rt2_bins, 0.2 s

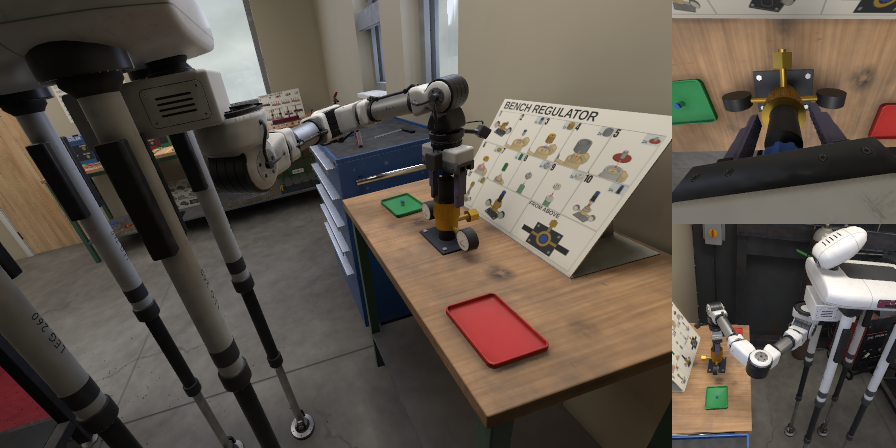R 660 -29 965, -1 0 -100, 19 -98 0, 67. Base. Camera 309 -633 1282, 12 88 -46, 96 -22 -17

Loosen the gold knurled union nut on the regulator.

0 128 128 128 129 128 48 99 128 128 128
